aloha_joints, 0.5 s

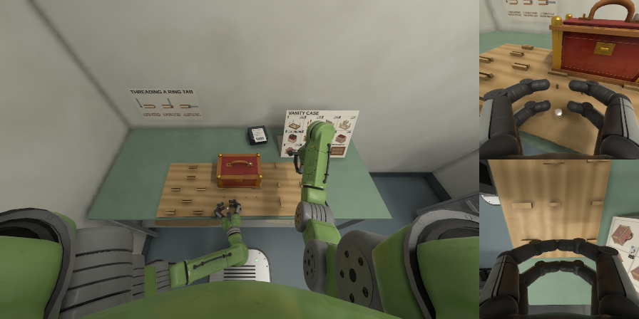R joints 13 6 32 75 117 151 104, 515 -299 187, 0 0 -100, 100 1 0, 0, tips 18 -8 129, 18 4 128, -18 6 128, -18 -6 128. L joints -71 -18 3 81 77 95 -7, 378 69 58, 91 26 -31, 27 -96 0, 25, tips 18 20 130, 18 -21 130, -18 -20 130, -18 20 130. Torso joints 839. Base. Head 0 56. Camera 104 -1 874, 56 0 -83, 0 -100 0
[-1.235, -0.313, 0.054, 1.413, 1.337, 1.665, -0.119, 0.20, 0.018, 0.020, 0.130, 0.018, -0.021, 0.130, -0.018, -0.020, 0.130, -0.018, 0.020, 0.130, 0.227, 0.109, 0.567, 1.311, 2.050, 2.630, 1.818, 0.00, 0.018, -0.008, 0.129, 0.018, 0.004, 0.128, -0.018, 0.006, 0.128, -0.018, -0.006, 0.128, 0.839, 0.000, 0.000, 0.000, 0.001, 0.978]

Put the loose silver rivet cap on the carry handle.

[-0.736, -0.390, 0.306, 1.693, 2.239, 1.778, -0.931, 0.19, 0.018, 0.020, 0.131, 0.018, -0.020, 0.131, -0.018, -0.020, 0.131, -0.018, 0.020, 0.131, 0.227, 0.111, 0.565, 1.309, 2.051, 2.628, 1.819, 0.00, 0.018, 0.002, 0.122, 0.018, -0.009, 0.118, -0.018, -0.008, 0.118, -0.018, 0.008, 0.118, 0.839, 0.000, 0.000, 0.000, 0.003, 0.978]
